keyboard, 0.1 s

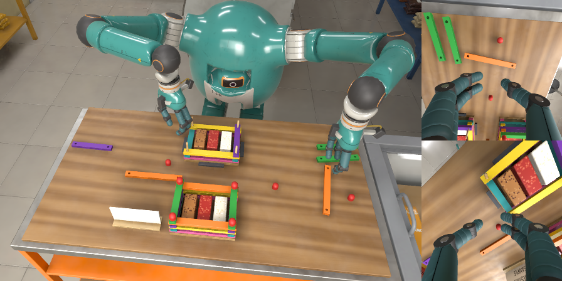R -104 720 709, 2 100 -1, 77 -3 -64, 31, tips 0 -24 146, 12 23 147, -12 24 147. L 333 689 546, 0 100 0, -9 0 -100, 31, tips 0 25 146, 12 -23 147, -12 -24 147. Base. Camera 839, 0 74 67, 100 0 0

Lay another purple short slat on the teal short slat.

R> a25 f1 w1 e6 x1
